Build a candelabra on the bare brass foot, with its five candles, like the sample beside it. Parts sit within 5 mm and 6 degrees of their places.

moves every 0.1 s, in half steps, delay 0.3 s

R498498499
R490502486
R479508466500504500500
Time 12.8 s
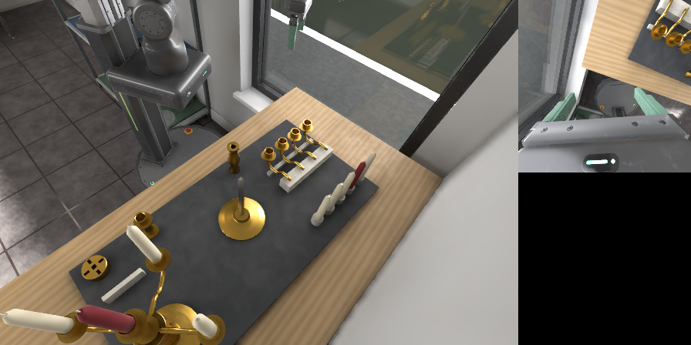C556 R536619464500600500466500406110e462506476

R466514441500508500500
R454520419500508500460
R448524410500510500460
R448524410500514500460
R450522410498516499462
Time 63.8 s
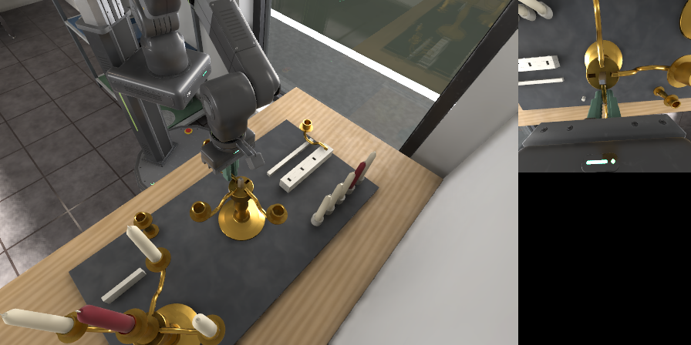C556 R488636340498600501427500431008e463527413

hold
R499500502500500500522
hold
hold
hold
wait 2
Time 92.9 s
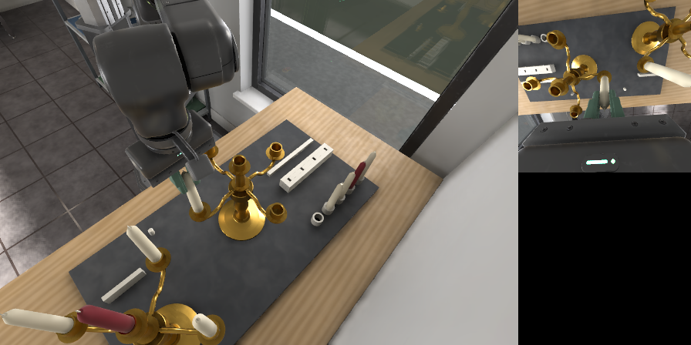C556 R473602313502600501427502432016e453532403

hold
hold
hold
hold
R499472502
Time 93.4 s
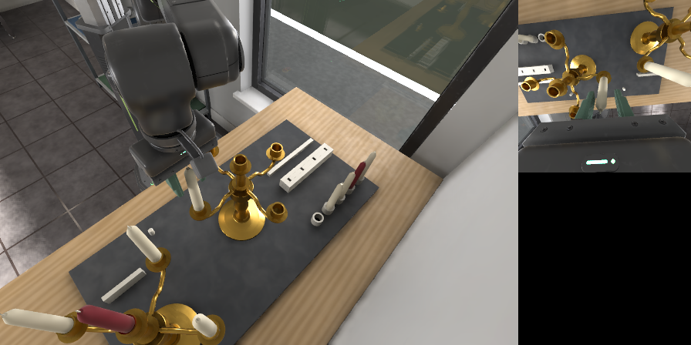C556 R474602313501600501427501432036e454532403

R501444503
R514426509
R531424515
R562448522
R585480530
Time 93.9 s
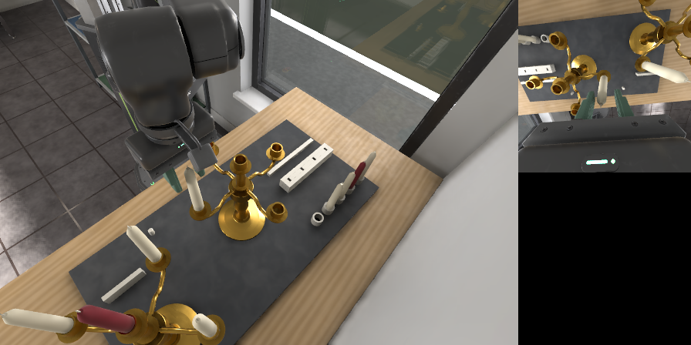C556 R474596313501600501427501432036e453531403

R597508533
R596520535
R595528533
R595530533500500500500
R595534533
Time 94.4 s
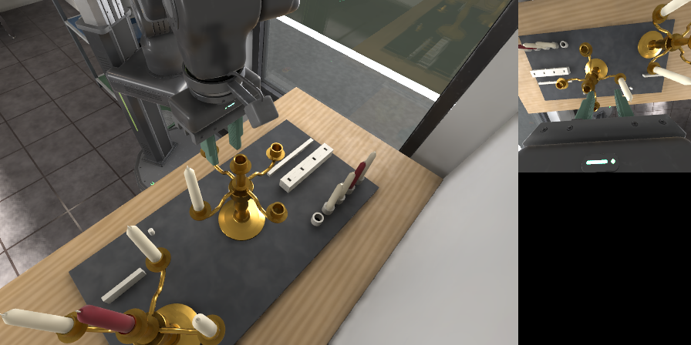C556 R492587319501600501427501432036e462532406

R593536532
R590540533498500499500
R589542532
R587546531
R585552530500500500500
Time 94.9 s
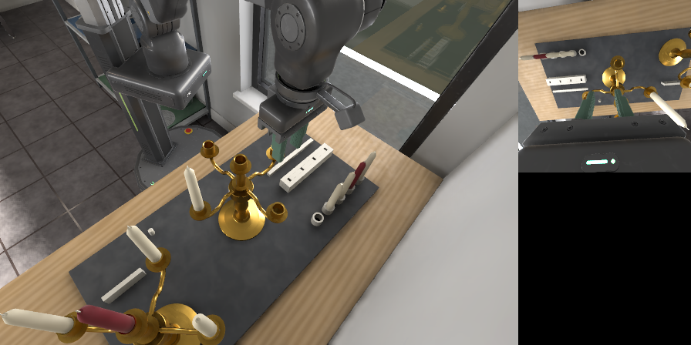C556 R519596327500600501427501432036e475538409

R582558528
R577564527
R568572526
R559578523
R546586517
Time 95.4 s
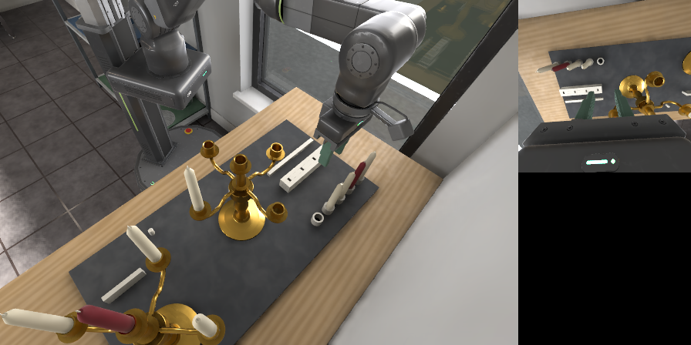C556 R543610335500600500427500432036e489549411

R532586513
R516568508
R504544505
R498524503
R499510502
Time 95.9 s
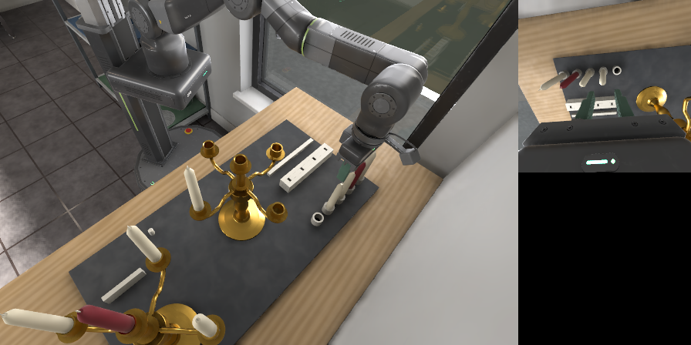C556 R559633340500600501427500432036e500563411

hold
hold
hold
hold
R497522505
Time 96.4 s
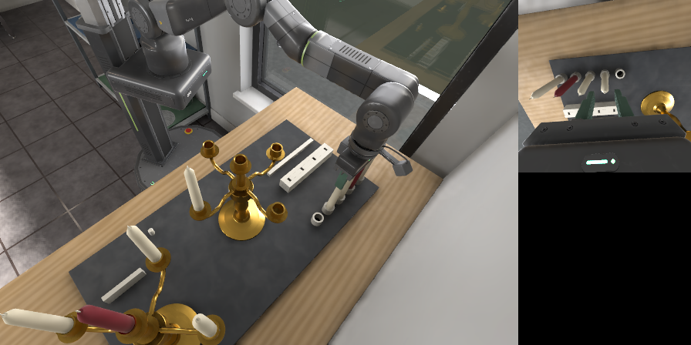C556 R559640340500600500427501432036e501565410

R497544505497500501500
R498550503
R499542502
R496534502
R498526503
R499512502
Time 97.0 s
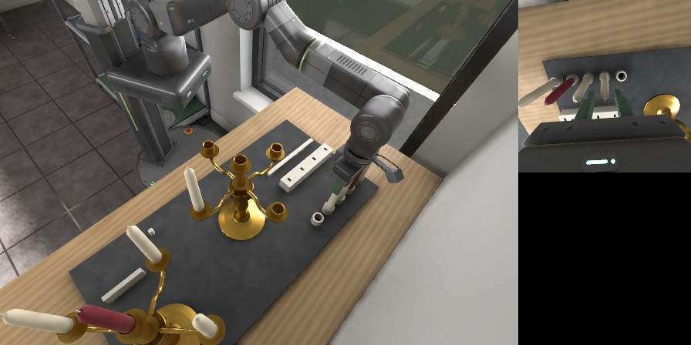C556 R559649341500600499427500432036e501567410

hold
hold
R498496503500500500464
hold
hold
hold
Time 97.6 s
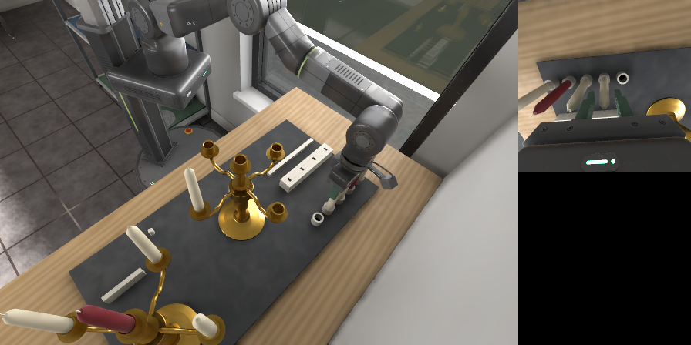C556 R559654341500600499427500432036e502569409

hold
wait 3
R499476502
R499452502
R499432502
R498422503
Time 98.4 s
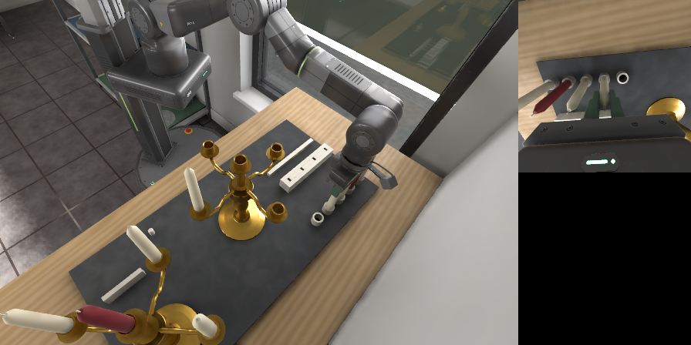C556 R559654341500600500427500432016e502569409

R493408503
R488398504
R481394507
R474396507498500499500
R463400510
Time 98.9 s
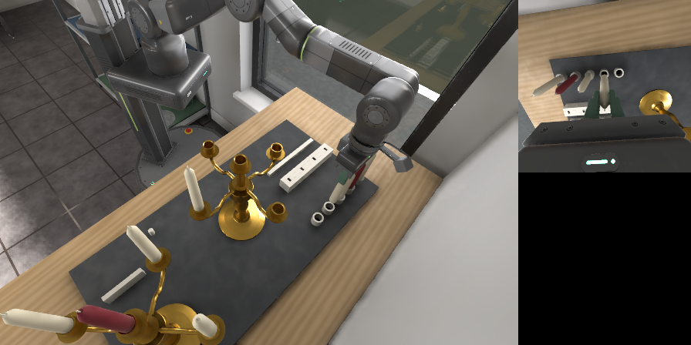C556 R559636341500600499427500432016e500562411

R450406511
R437416515
R424428516500500500500
R411444517498500499500
R405456520
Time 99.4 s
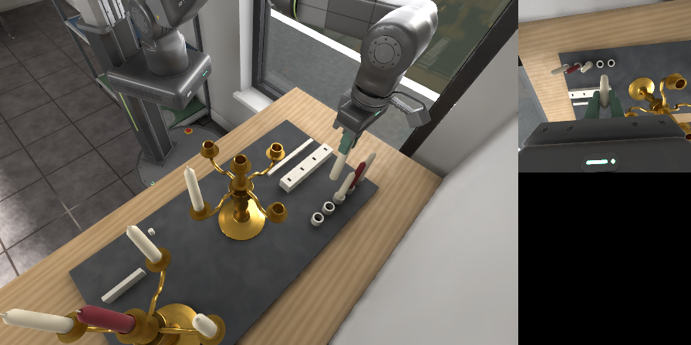C556 R550608342501600499427500432016e491546415

R400464520
R400470520500500500500
R400476520
R397480521498500499500
R396486522
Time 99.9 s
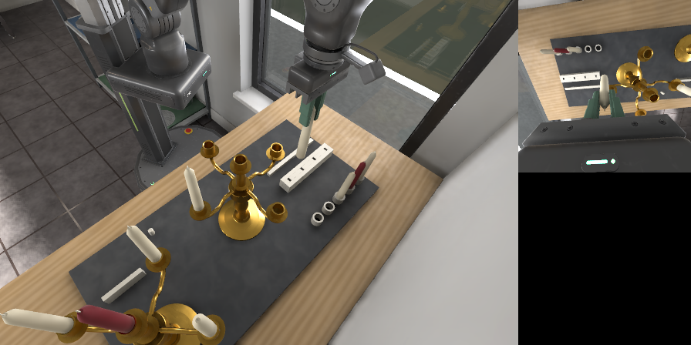C556 R526593347501600498427500432016e473525424

R396490522
R396494520500500500500
R397498521
R407506520
R423514518
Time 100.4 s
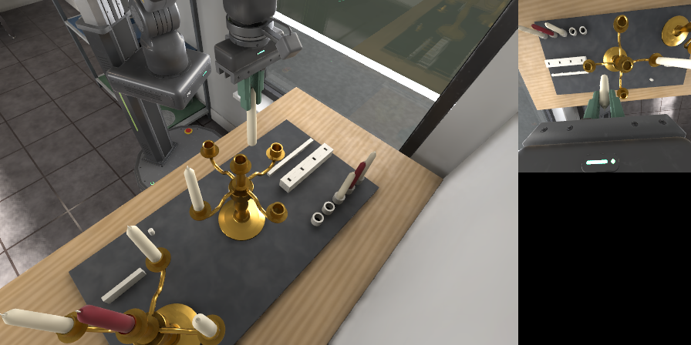C556 R497589352503600497427500432016e455512434

R453520511
R481518504
R496512502
R501506503
hold
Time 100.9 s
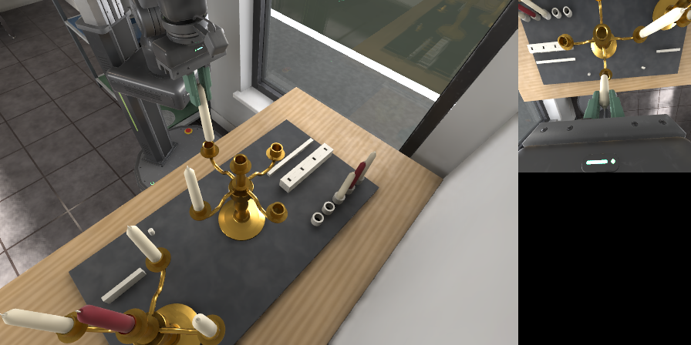C556 R475592356503600497427500432016e444507441

hold
hold
R499502502
R500504500
R500506500
R499506502
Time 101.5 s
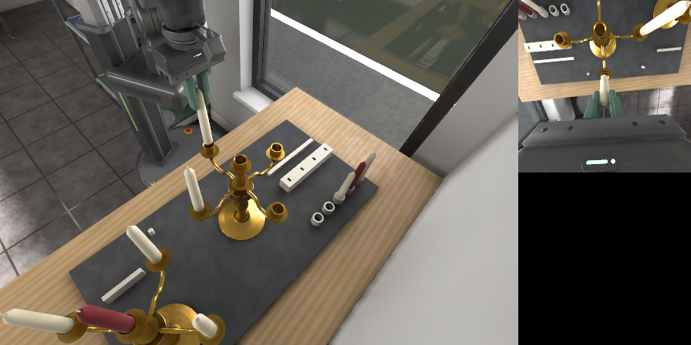C556 R474594356503600497427500432016e444507440

R498506503
R501508503
R501512503
R501514503
R499514502
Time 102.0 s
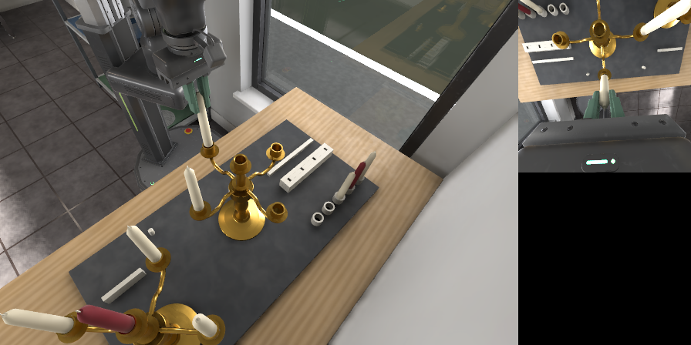C556 R474596355503600497427500432016e444507440

R501516503498500499500
R501512503
hold
hold
hold
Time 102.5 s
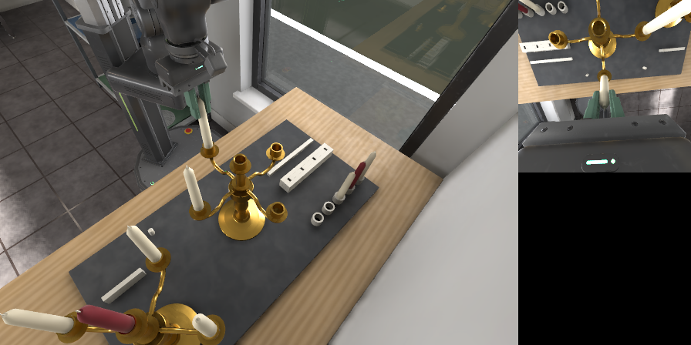C556 R474600355503600497427500432016e445508439

R499502502
R499504502502500501500
R504502498504500505500
R506500494506500509520
R504502498506500506500
R502500501
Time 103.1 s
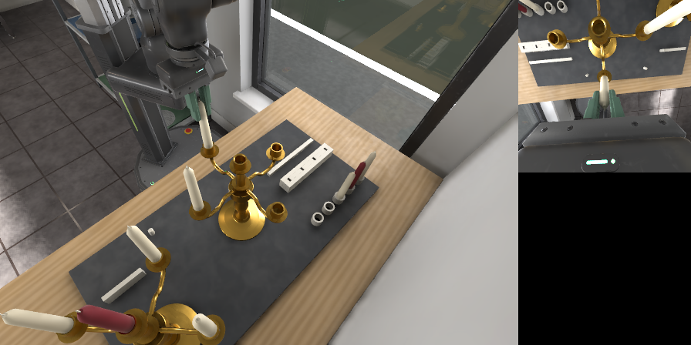C556 R475601355502600498427500432016e445508438

hold
hold
hold
hold
hold
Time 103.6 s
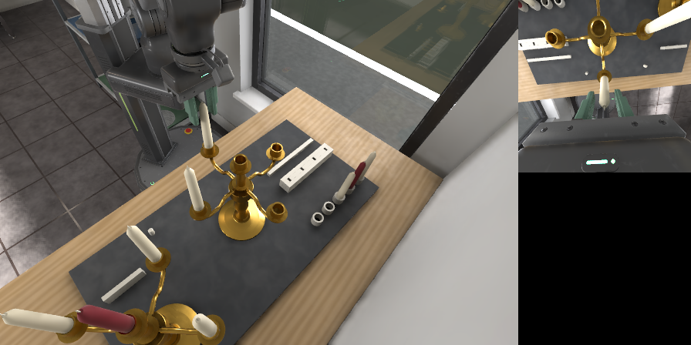C556 R476601354499600501427500432036e447509435

R499472502
R501442503
R515422502
R537420502498500499500
R569444499
R596474497498500496500
R607500494498500496500
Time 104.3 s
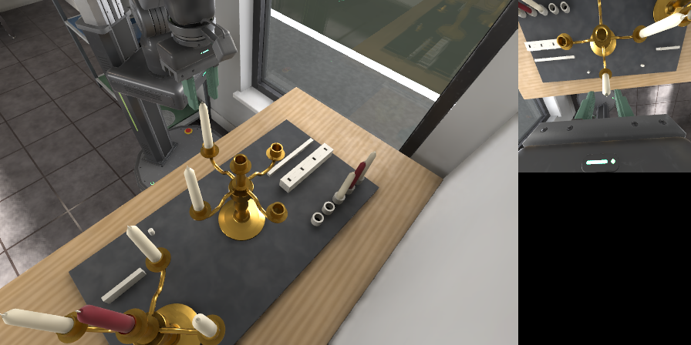C556 R478588354499600500427499432036e446508438

R606512496496500495500
R605520498496500495500
R605524498496500495500
R605528498496500495500
R603532498494500494500
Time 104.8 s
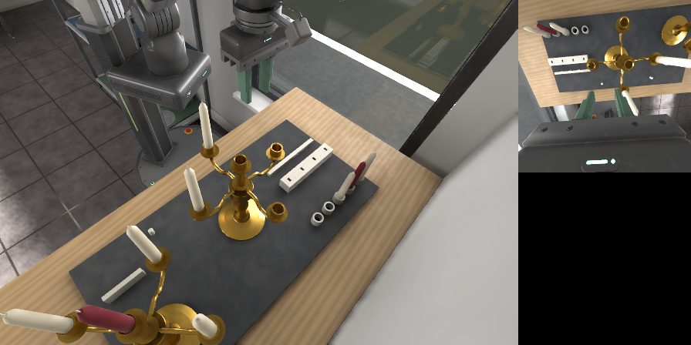C556 R505585352502600498427500432036e457513434

R599536496494500494500
R596540497494500494500
R595546498496500495500
R594552497496500495500
R588560496494500494500
